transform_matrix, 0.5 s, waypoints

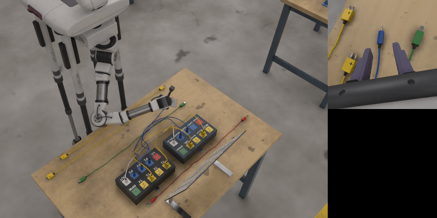R 564 189 58, -37 60 -71, 85 52 0, 37. Base. Camera 1511 -815 1649, -45 45 -77, 70 71 1
matrix: -0.371 0.853 -0.366 0.564 0.610 0.522 0.596 0.189 0.700 -0.002 -0.714 0.058; gripper: 0.037
base: 0.000 0.000 0.000

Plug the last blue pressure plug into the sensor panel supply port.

matrix: -0.142 0.970 -0.196 0.536 0.554 0.242 0.796 0.220 0.820 0.004 -0.572 0.017; gripper: 0.026
